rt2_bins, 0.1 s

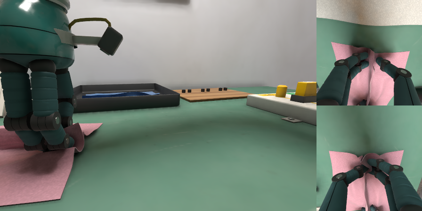R 371 56 15, -1 2 -100, -100 5 1, 0, tips 0 -8 141, 12 4 142, -12 1 145. L 385 239 18, 1 1 -100, 100 -3 1, 16, tips 0 24 146, 12 -10 147, -12 -8 147. Base. Head -14 14. Camera 179 -23 102, 94 -24 -25, -25 -97 0

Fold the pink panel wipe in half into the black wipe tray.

0 128 128 128 128 128 128 255 128 128 128 128 128 128 128 128 128 128 128 128 128 128 128 255 128 128 128 128 130 128 128 129 128 128 128 128 128 128
